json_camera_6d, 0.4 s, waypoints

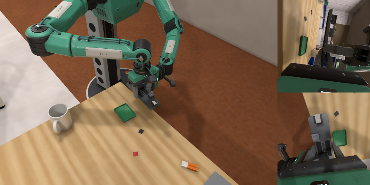R 15 -2 938, 2 72 70, -82 40 -40, 56. L -1 -15 958, -65 54 -54, 0 -71 -70, 15. Camera 1573, 0 -70 -71
{"right": {"position": [0.015, -0.002, 0.938], "rotation": [0.566, 0.567, -0.598, -0.824, 0.404, -0.396], "gripper": 0.056}, "left": {"position": [-0.001, -0.015, 0.958], "rotation": [0.764, 0.453, -0.460, -0.003, -0.710, -0.704], "gripper": 0.015}}

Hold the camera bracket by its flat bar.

{"right": {"position": [0.015, -0.005, 0.936], "rotation": [0.565, 0.564, -0.603, -0.825, 0.402, -0.397], "gripper": 0.046}, "left": {"position": [-0.001, -0.016, 0.958], "rotation": [0.764, 0.456, -0.456, -0.006, -0.701, -0.713], "gripper": 0.030}}
